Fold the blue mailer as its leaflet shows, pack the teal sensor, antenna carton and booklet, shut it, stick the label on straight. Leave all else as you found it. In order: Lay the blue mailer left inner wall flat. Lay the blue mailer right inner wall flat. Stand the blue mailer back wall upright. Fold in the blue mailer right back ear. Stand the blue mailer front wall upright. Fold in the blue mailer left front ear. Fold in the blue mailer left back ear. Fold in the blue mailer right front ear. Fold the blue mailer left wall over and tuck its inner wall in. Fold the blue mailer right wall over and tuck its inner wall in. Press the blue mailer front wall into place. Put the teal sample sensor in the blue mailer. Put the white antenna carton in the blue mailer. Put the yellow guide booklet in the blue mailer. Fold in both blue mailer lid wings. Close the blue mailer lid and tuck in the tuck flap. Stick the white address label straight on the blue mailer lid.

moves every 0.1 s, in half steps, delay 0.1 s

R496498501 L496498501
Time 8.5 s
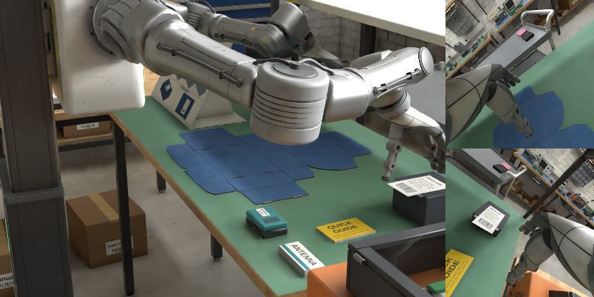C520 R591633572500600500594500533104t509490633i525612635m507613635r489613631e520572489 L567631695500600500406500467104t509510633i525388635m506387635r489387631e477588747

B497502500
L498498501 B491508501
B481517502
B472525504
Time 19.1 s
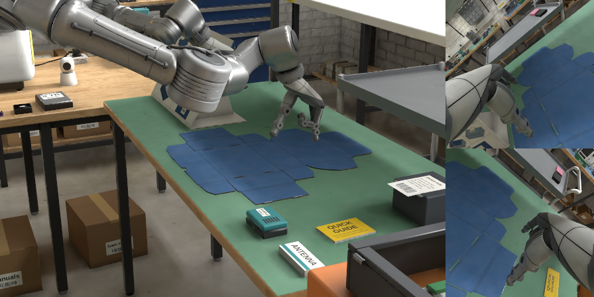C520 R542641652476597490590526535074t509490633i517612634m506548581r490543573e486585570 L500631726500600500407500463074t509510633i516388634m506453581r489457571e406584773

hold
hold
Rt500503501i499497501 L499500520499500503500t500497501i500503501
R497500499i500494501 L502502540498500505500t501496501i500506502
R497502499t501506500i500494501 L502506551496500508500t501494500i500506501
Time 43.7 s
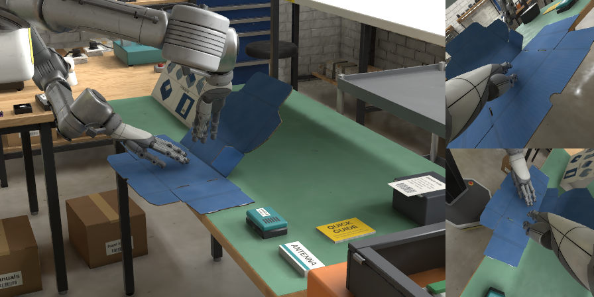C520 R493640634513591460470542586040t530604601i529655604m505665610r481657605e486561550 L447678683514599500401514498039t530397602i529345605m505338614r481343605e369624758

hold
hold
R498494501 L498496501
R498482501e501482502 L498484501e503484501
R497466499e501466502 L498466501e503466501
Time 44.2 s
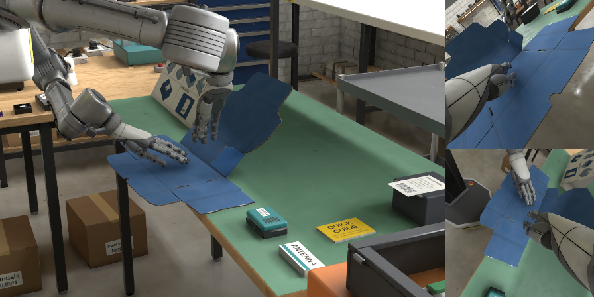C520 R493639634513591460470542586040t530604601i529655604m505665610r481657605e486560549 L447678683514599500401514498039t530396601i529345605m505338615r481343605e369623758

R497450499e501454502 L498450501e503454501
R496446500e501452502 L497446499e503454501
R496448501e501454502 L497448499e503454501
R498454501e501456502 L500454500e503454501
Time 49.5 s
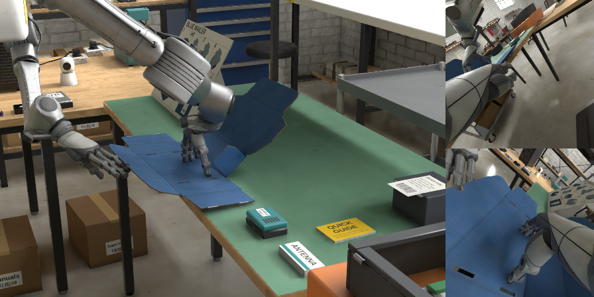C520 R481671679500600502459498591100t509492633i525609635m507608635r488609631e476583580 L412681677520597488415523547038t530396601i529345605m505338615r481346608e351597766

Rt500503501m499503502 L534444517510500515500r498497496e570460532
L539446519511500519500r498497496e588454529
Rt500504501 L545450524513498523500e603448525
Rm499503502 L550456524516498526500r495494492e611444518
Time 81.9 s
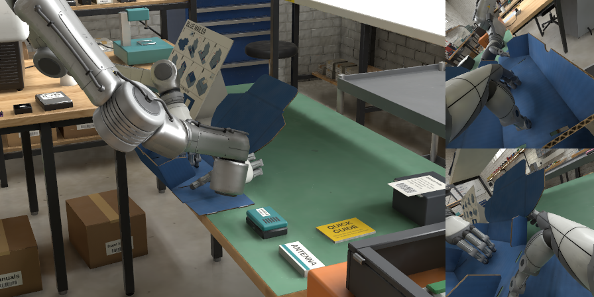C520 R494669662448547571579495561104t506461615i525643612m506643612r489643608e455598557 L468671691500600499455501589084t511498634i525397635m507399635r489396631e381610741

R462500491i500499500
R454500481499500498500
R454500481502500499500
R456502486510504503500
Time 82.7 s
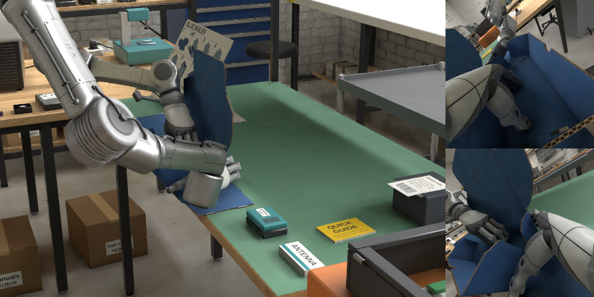C520 R480669659449536578582492557104t506461615i525645609m506643612r489643608e440606551 L468671691500600499455501590084t511498634i525397635m507399635r489396631e381610741

R489494511518514515500e446536522
R490490508510512515500i500495504
R489486506504510516500
R492482507504508518500
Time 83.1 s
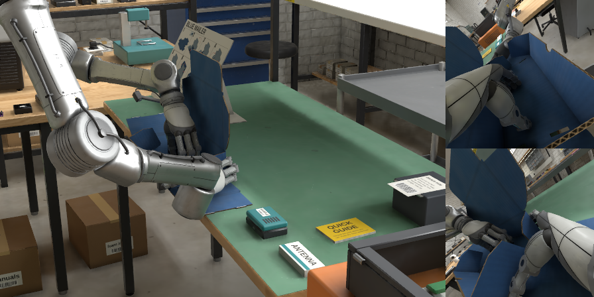C520 R479668660453524585587495549104t506460614i525642612m506643612r489643608e433610552 L468671691500600499456501590085t510500634i525397635m508399635r489396631e380610741

R495482508505508519500
R496484508506508517500e485508499
R498486507507508514500e478512504 Lt500499500
R498494507509506512500i501500500e478516515
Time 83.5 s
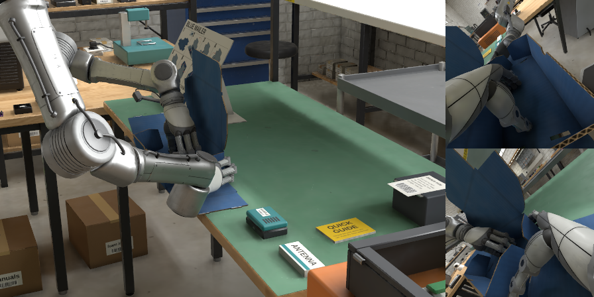C520 R479665661454515588589503546104t506460614i525640613m506643612r489643608e430610551 L468671691500600499456501590087t510502634i525397635m508401634r489396631e380610741

R498502507510504509500
R500508504511504507500i500501499
R498512505508504504500
R498510505505504502500i499501500
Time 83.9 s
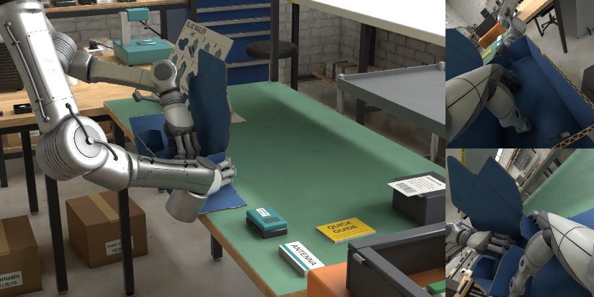C520 R479664661455508589589505545104t506460614i526641613m506643612r489643608e428613554 L468671691501600499456501590087t510502634i525397635m508401634r489396631e380610741

hold
hold
hold
R495496504499502496500r499500500
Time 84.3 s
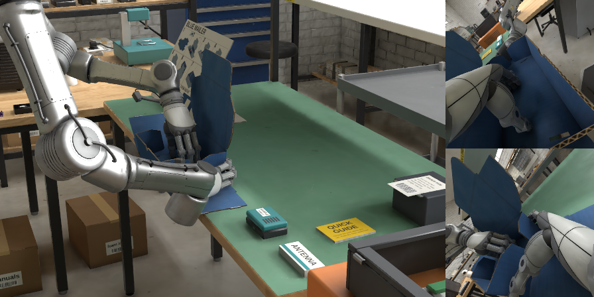C520 R479665661455507589589506545104t506460614i525643612m506643612r489643608e428613555 L468671691501600499456501590087t510502634i525397635m508401634r489396631e380610741

R491492504495502491500
R489498504494502485500
R491508505492500479500i500498501
R491516505490500474500t500501500
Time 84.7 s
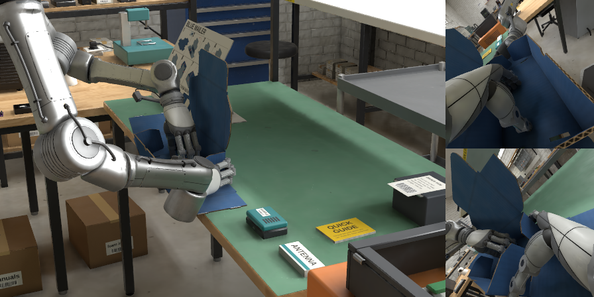C520 R478665660455513589589502545104t506460614i523644611m506643612r488643608e427612553 L468671691500600499456501590087t510502633i525397635m508401634r489396631e380610741

R494514507489500476500i501495502
R495504508494502489500i502495503
R495492508500506504500i502494505
R493484511503508514500i502494505
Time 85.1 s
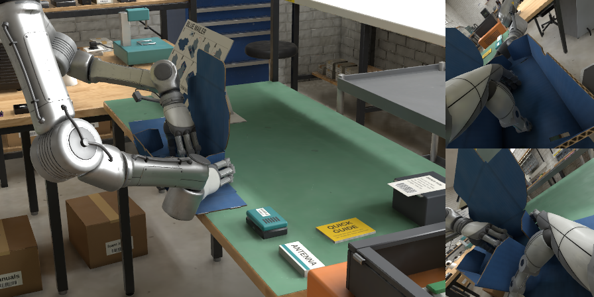C520 R478668661458524588589493544104t506461615i523645609m506643612r488643608e426613553 L468671691501600499456501590087t510502633i525397635m508401634r489396631e380610741

R494480513504508518500i502494505
R497480510504508518500
R497482510506506517500
R498490507509504512500i502498502
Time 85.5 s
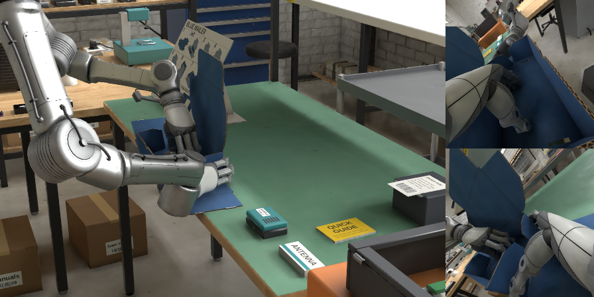C520 R477665662460518590592502540104t506460614i524640613m506643612r488643608e425612550 L468671691501600499456501590087t510503633i525397635m508403634r489396631e380610741

R498500507511504507500i502499501
R498508505512504504500i501500501
R498512505510504505500
R498510505508504504500t500501501i499501500
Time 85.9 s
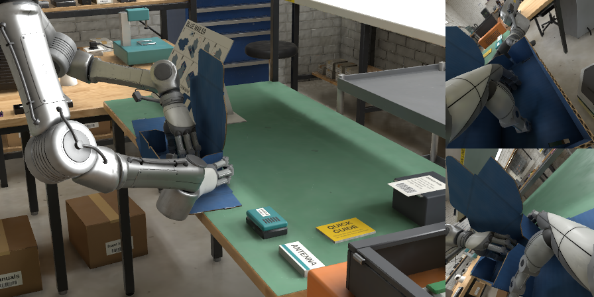C520 R477664662460509591592505539104t506460614i527640613m506643612r488643608e423614553 L468671691501600499456501590086t510503633i525397635m507403634r489396631e380610741

hold
R498504505i499500499
Ri498500499
hold
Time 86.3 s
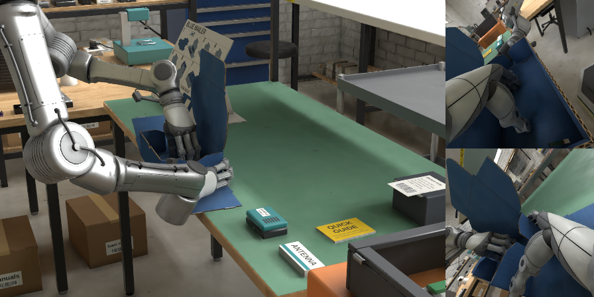C520 R477665662461506592592506539104t506460614i526642613m506643612r489643608e422615555 L468671691501600499456501590086t510503633i525397635m507403634r489396631e380610741

hold
hold
L498504501
L498494501
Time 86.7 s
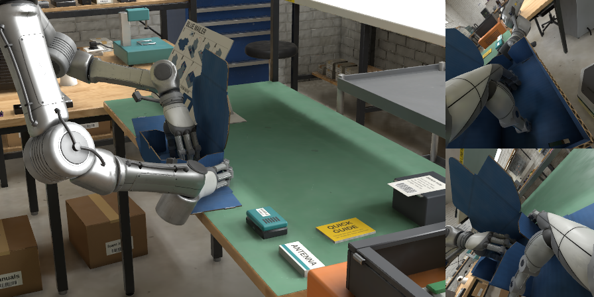C520 R477665662461507592592506539104t506460614i525642612m506643612r489643608e422615555 L468671691501600499456501590086t510502633i525397635m507403634r489396631e380610741

L498480501
L498458501t500498500i500503500m500502500r500502500
Rr499499499 L493418511500506500500i500502500m500500499r500505500
L489382521500512500500t500490501i500506501m500502500r500507500
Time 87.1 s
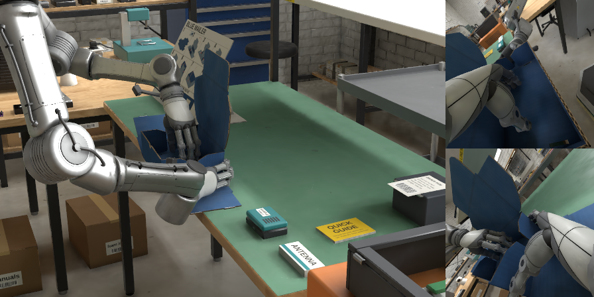C520 R477665662461507592592506538104t506461614i525642611m506643612r489643608e422615555 L468663692500600500457500590084t510500634i525399635m507399635r489398631e381608745

L485370533500514500500t500498500i500502500m500501500r500501500
Ri499499501r499501500 L481380541498510501500t501497500i500505500m500505500r500502500
L478426544489492504500t500498500i500504500r500504500
L478468544477472507500i500505500m500505500e447508511
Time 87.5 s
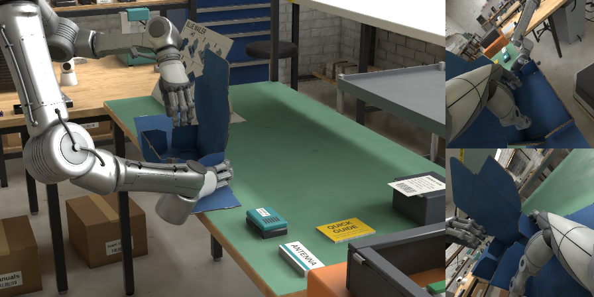C520 R477665662461507592592505538104t506461614i525643611m506643612r489643608e422615555 L465641698501600499462501593077t511496634i525403635m507401635r489401631e381602754

L476494545471458507500t501496500i500505500m500505500r500505500e424524496
Ri500499502 L475498548469454507500i500505500m500505500r500505500
L472500551469452507500t500497500m500505500
Ri500498502 L471500554466450506500t501497500i500503500m500505500r500504500
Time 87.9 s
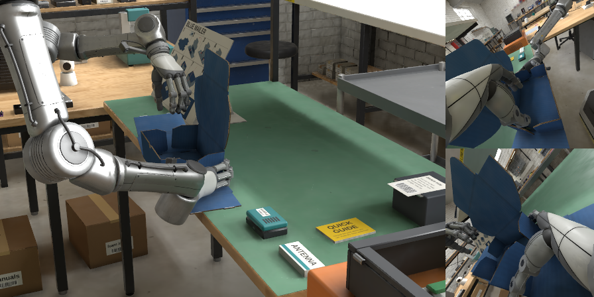C520 R477665662462507592592505538104t506461614i525644612m506643612r489643608e422615555 L460639708499597476434518573066t512491634i525410635m507408635r489408631e363605755

L470500556466448506500t501496500
L469502561466448506500i500503500m500503500r500503500
Ri500497501 L468502563466448506500t500497500
L469502565466448506500t500489499i499507499m500504499r500503500
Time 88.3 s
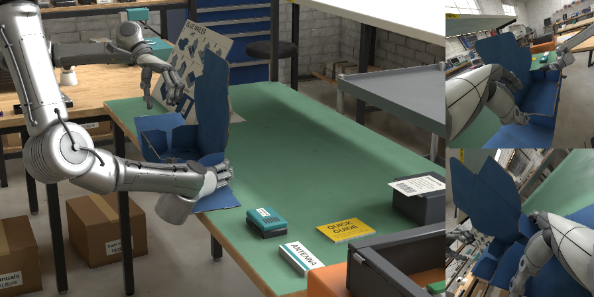C520 R477665662462507592592505538104t506461614i525643612m506643612r489643608e422615555 L454639719508588454412528538059t512487634i525413635m507412635r489412631e345609750

L470502567468448506500t500499500i500501500m500501500r500501500e427516459
L470504569468448506500t500498500i500501500m500503500r500503500e434514454
Re503502507 L470506569468448506500e441510456
Rr499501501 L471508571468450506500t500499500i500502500m500501500e449508459
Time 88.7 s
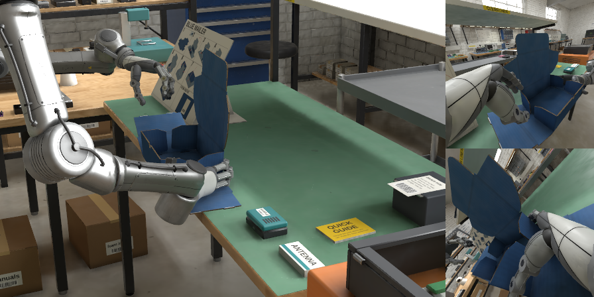C520 R477665662462507592592505538104t506461614i525642612m506643612r489643608e422615555 L449639733524576440404529497052t513483634i525415635m507415635r489414631e331611742

Ri500499501 L473508570469452507500t500498500r500502500e458508462
L475514569471456507500t501490499i500505500m500502500r500502500e468506465
L476540567478466504500t500498500i500501500
Rr499499500 L478570562488480502500t500493499i500505500m500503500
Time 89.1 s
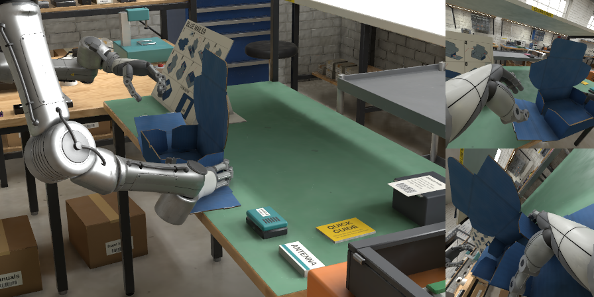C520 R477665662462507592592505538104t506461614i525642612m506643612r489645608e423615555 L445641745539566435408522467045t514478634i525418635m507416635r489416631e325612737

Ri500499501 L486594542496490501500t499504500i500499500m500501500
Rr499499500 L495600521
L499580503i500497500
Ri500499501 L499548498
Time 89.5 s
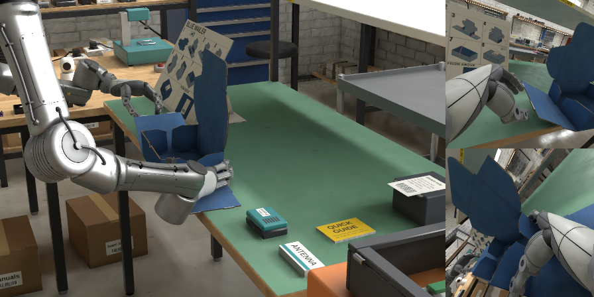C520 R477665662462507592592505538104t506461614i525642612m506643612r489643608e423614555 L442659753543563435410520460046t514480634i525418635m507418635r489417631e329615731

Rr498499500 L499520496
hold
Ri500499501
hold
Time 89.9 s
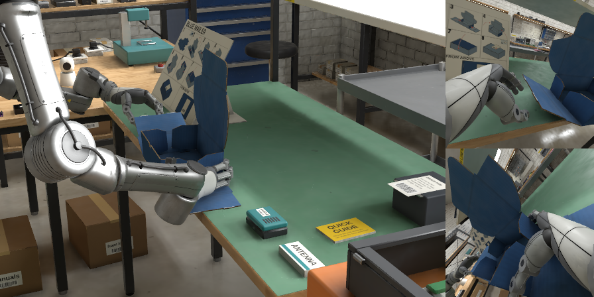C520 R477665662462507592592505538104t506461614i525642612m506643612r488642609e423614555 L442663752543564436410520460047t513481634i525417635m507418635r489417631e331617729

Rr499501499
Ri500499501
hold
L499500498
Rr500501500
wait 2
Rr499501500 L513510489500502500500
L527520475500504500500
L529514457e524514478
